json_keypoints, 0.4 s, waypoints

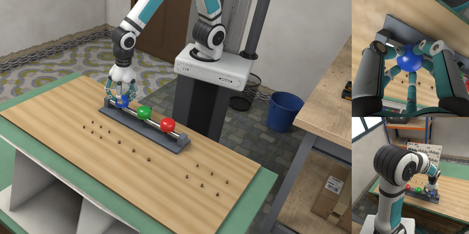R 425 -229 101, 0 0 -100, 66 75 0, 47, tips 0 -31 145, 27 -15 145, 25 20 145, -14 28 145, -32 -3 145. Base. Camera 1397 268 812, -78 -21 -58, -34 93 12
{"arm": {"points": [425.1, -228.6, 221.0, 402.8, -254.2, 101.2, 446.8, -203.8, 100.9], "thumb": [0.0, -31.3, 145.4], "index": [27.0, -15.5, 144.9], "middle": [24.7, 19.7, 145.2], "ring": [-13.9, 28.2, 144.7], "little": [-32.1, -2.8, 145.2]}, "base": [0.0, 0.0, 0.000]}

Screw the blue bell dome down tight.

{"arm": {"points": [425.3, -228.4, 220.9, 411.1, -247.4, 101.0, 438.8, -210.1, 100.8], "thumb": [0.0, -20.7, 141.4], "index": [17.1, 1.6, 138.9], "middle": [3.7, 15.8, 139.2], "ring": [-13.9, 9.3, 138.8], "little": [-13.0, -13.7, 139.1]}, "base": [0.0, 0.1, 0.000]}
